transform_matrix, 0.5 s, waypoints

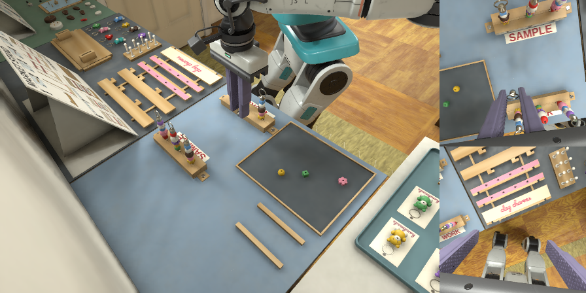R 367 69 262, 0 0 -100, 0 -100 0, 128. L 326 422 103, 0 1 -100, 46 -89 -1, 23. Base. Camera 423 913 565, -5 -64 -77, -98 18 -8
right matrix: 1.000 -0.001 0.000 0.367 -0.001 -1.000 -0.001 0.069 0.000 0.001 -1.000 0.262; gripper: 0.128
left matrix: 0.888 0.459 0.004 0.326 0.459 -0.888 0.010 0.422 0.008 -0.007 -1.000 0.103; gripper: 0.023
base: 0.000 0.000 0.000

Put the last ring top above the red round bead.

right matrix: 1.000 -0.001 0.001 0.367 -0.001 -1.000 0.000 0.069 0.001 0.000 -1.000 0.262
left matrix: 0.830 0.558 -0.001 0.295 0.558 -0.830 0.005 0.343 0.002 -0.005 -1.000 0.129; gripper: 0.015
